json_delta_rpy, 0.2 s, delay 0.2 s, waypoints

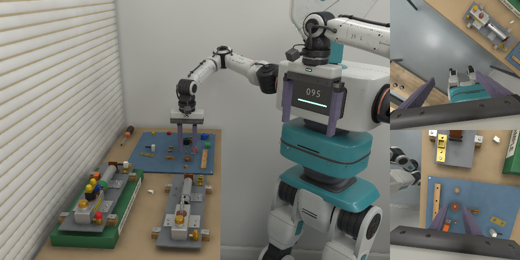R 279 -455 58, 1 1 -100, 70 -72 0, 42. L 291 78 324, 0 0 -100, 0 -100 0, 128. Base. Camera 1098 562 664, -60 -71 -37, -76 65 0

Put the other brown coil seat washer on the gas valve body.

{"right": {"position": {"x": -6.1, "y": -7.2, "z": -18.1}, "rotation": {"roll": -0.6, "pitch": 0.5, "yaw": 0.7}}, "left": {"position": {"x": 0.9, "y": -0.1, "z": -0.3}}}
